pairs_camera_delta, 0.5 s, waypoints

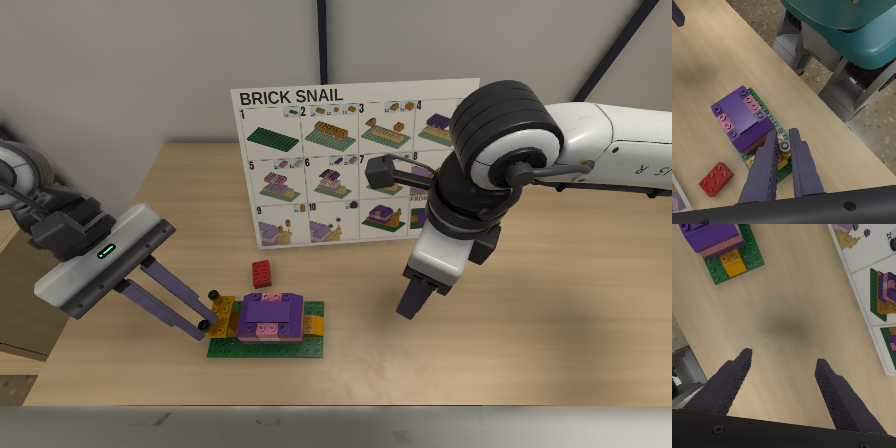R 120 87 425, -1 58 81, 50 -70 51, 80. L -187 137 402, 49 71 50, -50 70 -51, 15. Base. Head 0 54. Camera 523, 0 -58 -81

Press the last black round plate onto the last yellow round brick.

L: position x=+1 y=+2 z=+3 rotation rx=+0.1 ry=-0.1 rz=+0.0 grip=-15 | base forward=+0 left=+0 turn_left=+0.0
